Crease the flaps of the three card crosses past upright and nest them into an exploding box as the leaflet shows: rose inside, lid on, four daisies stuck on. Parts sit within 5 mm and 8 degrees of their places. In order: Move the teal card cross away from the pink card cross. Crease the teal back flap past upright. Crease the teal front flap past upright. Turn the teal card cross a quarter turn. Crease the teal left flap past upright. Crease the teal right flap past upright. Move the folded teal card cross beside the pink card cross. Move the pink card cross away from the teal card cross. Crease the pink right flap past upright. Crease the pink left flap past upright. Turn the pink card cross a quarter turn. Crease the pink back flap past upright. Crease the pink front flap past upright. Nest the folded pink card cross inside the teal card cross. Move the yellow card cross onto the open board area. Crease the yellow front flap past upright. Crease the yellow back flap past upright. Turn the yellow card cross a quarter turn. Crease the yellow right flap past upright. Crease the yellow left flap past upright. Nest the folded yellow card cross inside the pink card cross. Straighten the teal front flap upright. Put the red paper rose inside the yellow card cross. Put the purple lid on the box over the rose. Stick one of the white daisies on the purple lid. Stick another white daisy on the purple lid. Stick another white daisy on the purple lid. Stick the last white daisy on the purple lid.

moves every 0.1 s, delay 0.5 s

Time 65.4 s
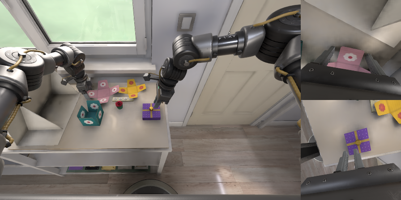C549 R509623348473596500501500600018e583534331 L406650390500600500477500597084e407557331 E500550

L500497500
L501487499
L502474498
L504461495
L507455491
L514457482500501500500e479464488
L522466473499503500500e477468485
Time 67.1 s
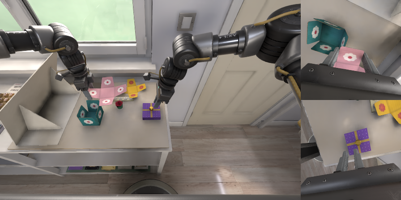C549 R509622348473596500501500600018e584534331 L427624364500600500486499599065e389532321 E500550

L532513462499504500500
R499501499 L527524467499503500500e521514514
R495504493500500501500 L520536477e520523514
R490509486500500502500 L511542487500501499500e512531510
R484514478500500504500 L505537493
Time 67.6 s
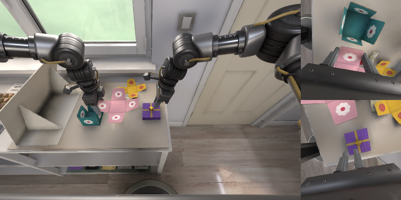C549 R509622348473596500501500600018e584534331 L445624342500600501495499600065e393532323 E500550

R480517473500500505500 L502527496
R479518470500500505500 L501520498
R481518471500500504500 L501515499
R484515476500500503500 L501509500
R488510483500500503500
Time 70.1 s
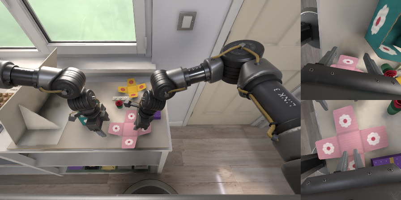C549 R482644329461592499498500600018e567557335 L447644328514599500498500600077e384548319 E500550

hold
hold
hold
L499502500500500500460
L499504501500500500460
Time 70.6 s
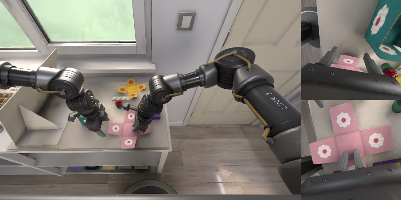C549 R481648329460591500499500600018e566560335 L447644328514599500498500600077e383548320 E500550

L500506501500500500460
L500506501500501500460
L499505501500501500471
L500504501
L503502500
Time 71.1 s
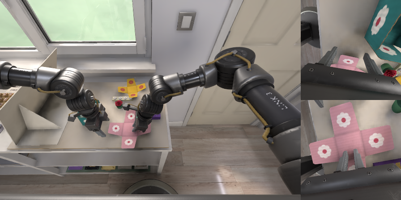C549 R481648329460591500499500600018e566560335 L446644328514599500498500600076e383549320 E500550

L507500500
L508493500
L509487501500500498500
L514481501500500494500
L519479501500500490500
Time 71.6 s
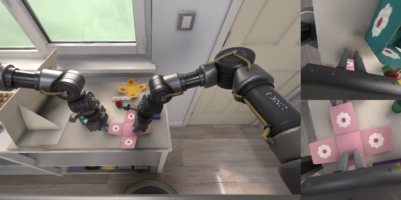C549 R481648329460591500499500600018e566560335 L446647329514599500499500600018e383551320 E500550

L523482501500500488500
L524487500500500487500
L523492501500500487500e491507494
L522495501500500488500e494506496
L520496501500500492500e501503501
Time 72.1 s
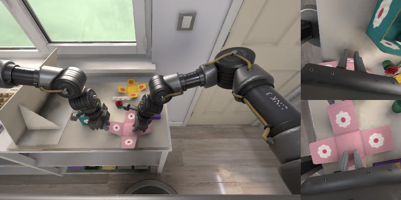C549 R481648329460592500499500600018e566560335 L451642329517599500499500600018e384548320 E500550

L519495500e508500507
L520495501
L520496501
R499502500 L516499500
R501499500500500499500 L512502500
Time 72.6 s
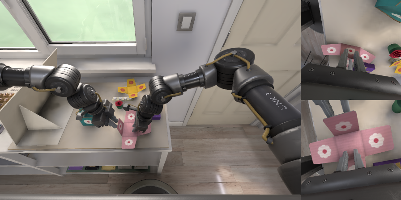C549 R481649329460591500499500600018e566560335 L463636329538593500499500600018e380550318 E500550

R510491500500500493500 L510506500
R521482499500501488500 L510509500
R530480500501501491500 L509512500
R537485500e528480500 L508516500
R544490501 L502521500
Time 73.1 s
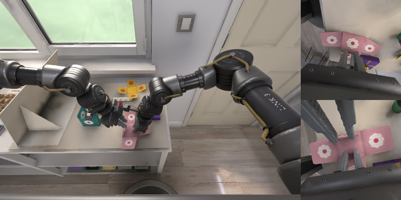C549 R481650329460591500499500600018e565561334 L473635329540591500499500600018e388552323 E500550

R545495501 L495524500
R531509500 L494520500
R514522500 L496514500
R504520499 L498507500
R499511501
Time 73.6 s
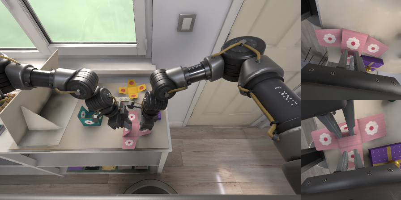C549 R493643329471596501499499600018e570551335 L478640329541591500499500600018e393556325 E500550

R495504500
R492500500
R491493500
R491486500
R487481500500500503500e493486500
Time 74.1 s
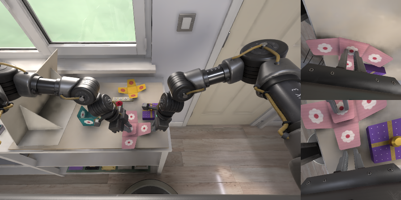C549 R506648329471596500499499600018e582555334 L476648329541591500499500600018e391562324 E500550

R484480500500500504500 Le501499501
R480482500499500505500 L500502500500500500500
R477486500499500506500
R477492500500500506500
R478494500500500505500
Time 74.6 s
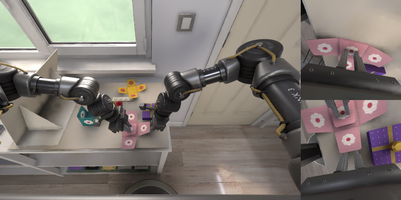C549 R502644329470596500499499600018e578551334 L476648329541591500499500600018e390562324 E500550

R479494500500500503500
R481494500
R484494500
R487494500
R493496500
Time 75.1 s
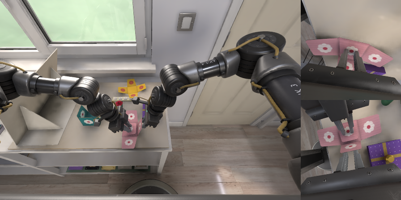C549 R491636329461592500499500600018e574549334 L476648329541591500499500600018e391561324 E500550

R498498500 L499501500
L494497500
L488492500
R499500500 L482487499
R497501500 L479485499
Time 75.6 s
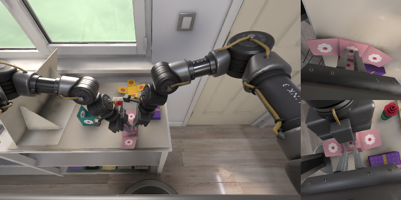C549 R483634329460592500499500600018e569548335 L476648329541591500499500600018e391561324 E500550

R492503500 L477486499500500502500
R487505500 L477487500500500504500
R486508500 L484480500500500507500e500474500
R488510500 L492474500500501509500e511468507
R491512500 L499479500501507508500e515475509
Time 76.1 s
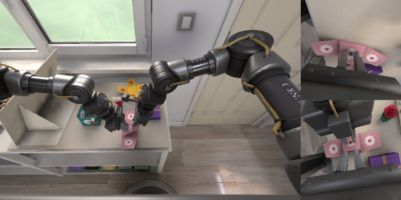C549 R482633329460592500499500600018e568548334 L472645329541591500499500600018e386559321 E500550

R494516499 L502487500502514505500e513483507
R500521499 L502493499502517503500
R505524500 L502494499502518503500
R506520500 L503494500503518503500
R504513500 L504494500503518503500
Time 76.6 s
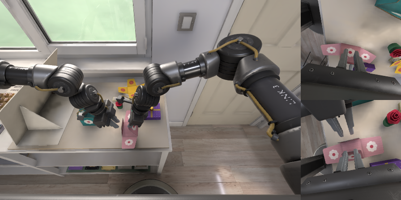C549 R476636329460592500499500600018e561552335 L462633329531595500501499600018e385545320 E500550

R501507500 L503495500503517503500
Re498499500 L503496499502517502500
L501497499502517502500
R500501500 L501498500503518503500
R505496500 L501499500503518503500
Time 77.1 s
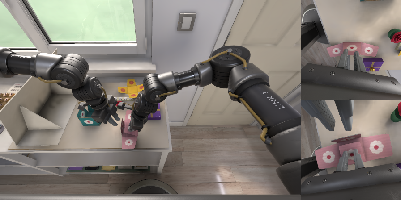C549 R477647328460592500499500600018e561560334 L463630328525597496532496595018e390540323 E500550

R512491500 L501499500503517503500
R518486500 L502498500503517503500e512490504
R521485500 L502498500503518503500
R523486501 L502499500502517503500
R523487501500500498500 L501499500502517503500
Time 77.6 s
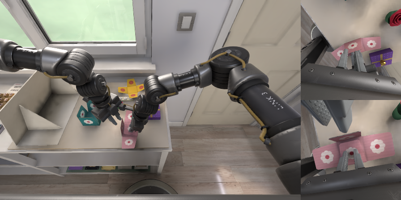C549 R477648329460592500499500600018e561559334 L464628328519598494558494581018e395538325 E500550

R517481500500500493500e500472499 L501499500503518503500
R509475499500500490500 L501499500503517503500
R513485500500500492500 L501500500503517503500
R524502500 L501499500503517502500
R538515501 L503500501502518503500
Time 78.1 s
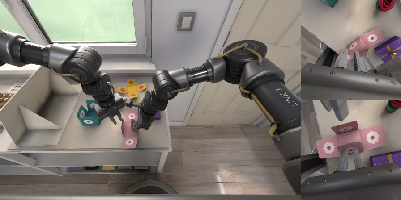C549 R487641329460592500499500600018e573553335 L465627328511599494583494556018e402533328 E500550

R544518501500500499500 L504500502502518503500
R539516500 L503500501503517503500e513492503
R528511499 L501500499503516502500
R515506499 L499500499502510502500
L500500500
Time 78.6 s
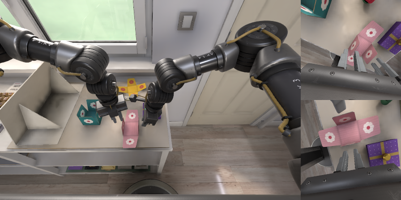C549 R498634329470595500499500600018e578545334 L466626328505600497596496526018e409530329 E500550

hold
hold
hold
hold
L502508500500501499512
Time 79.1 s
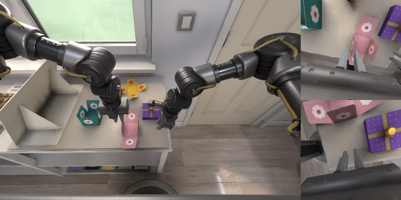C549 R513641329471596500499500600018e589549332 L467627329500600500600500501018e413529330 E500550

L503517500
L502520500
L501517500
L500510500
L500503500
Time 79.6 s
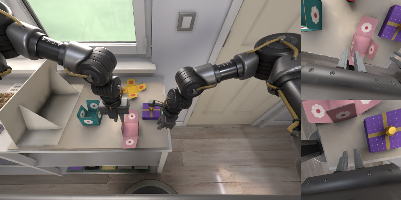C549 R513641329471596500499500600018e588549332 L467627329500600500600500501018e413530330 E500550

hold
hold
L500500500500500500470
hold
hold
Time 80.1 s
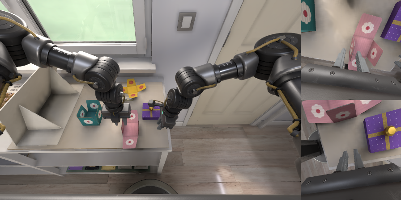C549 R513641329471596500499500600018e588549332 L468635329500600500600500500030e414536332 E500550

hold
hold
hold
hold
hold
L501495497500493500500
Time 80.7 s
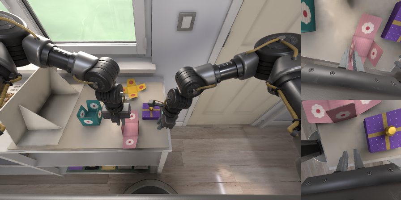C549 R513641329471596500499500600018e588549332 L468635329500600500600500500001e414536332 E500550

L501487493500482500500
L501484491500473500500
L502488490500468500500
L504493490500467500500e506494500
L505497490500467500500e508496501
L506499491499467500500e510499501
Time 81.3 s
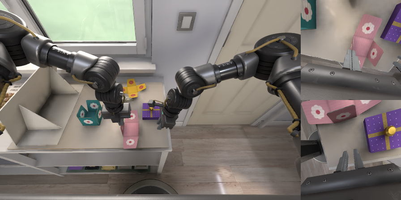C549 R513641329471596500499500600018e588549332 L468633328501600500600499507000e414535332 E500550

L507500491499466500500
L508500493500466500500
L509502494500466500500
L509504495500467500500
L509507496500468500500
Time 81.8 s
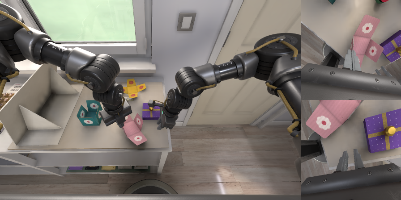C549 R513642329471596500499500600018e588549332 L470629322500600500575500566000e416532331 E500550

L509510497500472500500
L508513498500476500500
L505511499500484500500
L502506500e504502501
hold
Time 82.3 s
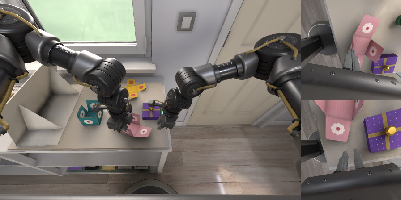C549 R513641329471596500499500600018e588549332 L474630320500600500530500595000e421533333 E500550

L500500500500500500500
hold
L500500500500500500518
hold
hold
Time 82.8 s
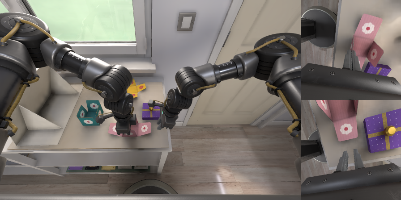C549 R513642329471596500499500600018e588549332 L477635319500600500500500600000e425538334 E500550

hold
hold
hold
R497502500 L499493501500500499500
R491505500500501500500 L498480503500500497500
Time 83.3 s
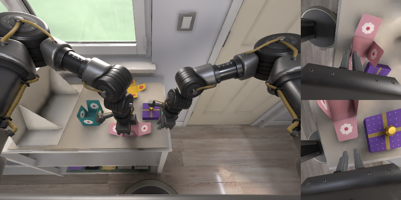C549 R513642329471596500499500600018e588549332 L477635319500600500500500600017e425538334 E500550

R487506499 L496477507500500493500
R486506498 L495487511500500487500
R489505499e487502502 L494499513500500482500
L494509514500500481500
L495521513500500483500
R501499500 L496535511500500486500
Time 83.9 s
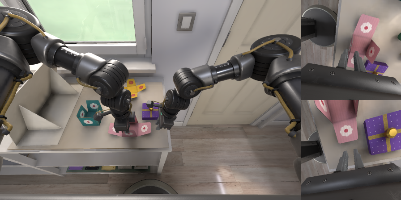C549 R510643329471596500500500600018e586550332 L476630320503600500500500600018e422535333 E500550

Re500500501 L497539508501500490500e474541488
L498533505501500493500e485530491
L499524502500500496500
L500520500
L501512500
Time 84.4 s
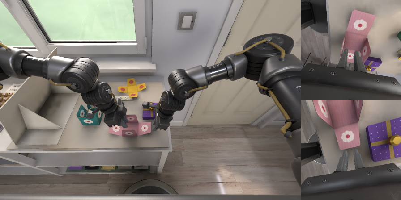C549 R507643329471596500500500600018e582550333 L474633327532595500500500600018e396544326 E500550

hold
hold
L500503500500500500500
hold
hold
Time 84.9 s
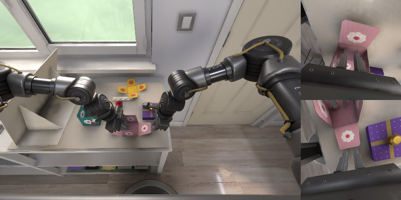C549 R507645329471596500500500600018e582551333 L473648329541591500500500600018e388561322 E500550

R499506501
R498511501
R495509500
R492503500
R491494500
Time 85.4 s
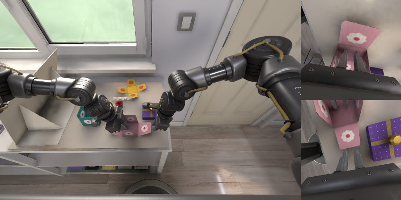C549 R507645329471596500500500600018e582551334 L473649329541591500500500600018e388561322 E500550

R491486500499500501500
R487480500500500503500
R484479501500500504500
R480482501500500505500e494490500
R477486500500500506500
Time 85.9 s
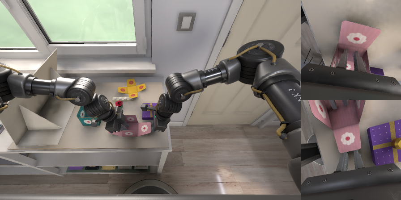C549 R504647329471596500500500600017e579553334 L473649329541591500500500600018e388561322 E500550

R477491500500500505500
R477493501500500505500
R479495500
R481495500500500502500
R481495500
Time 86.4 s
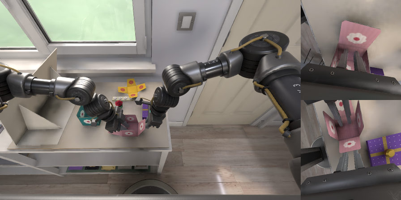C549 R495636329464593500500500600017e577547334 L473647329541591500500500600018e388560322 E500550

R480496500
R484499501 L500502500
R488502500 L498499500500500502500
R490506500 L488491500500500507500
R490509500 L478483499500500513500
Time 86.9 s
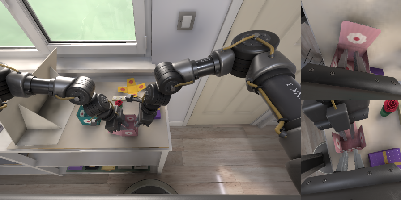C549 R484633329459591500500500600018e570548335 L473647329541591500500500600018e388561322 E500550

R491513500e488507500 L469482499500500516500e510464506
R493517499 L462486500500500517500e506470503
R499521500 L457491500500500513500e490480494
R505525500 L456497499499500508500e479488487
R505520501 L466509499
